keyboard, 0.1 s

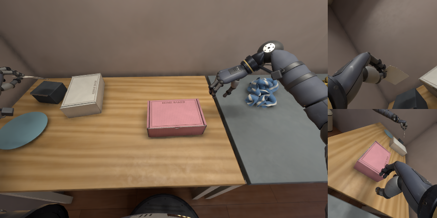R 249 407 424, -9 100 0, -99 -9 -6, 37, tips 15 21 124, 24 73 125, 6 73 125, -10 40 66, -21 39 60. L -616 339 462, -6 46 89, -6 89 -46, 0, tips 15 -42 124, 24 -52 125, 5 -52 125, -10 -42 56, -22 -42 51. Base. Head 3 50. Camera 560, 0 77 64, 100 0 0

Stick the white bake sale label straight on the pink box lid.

R> x1 L> d4 r2 s3
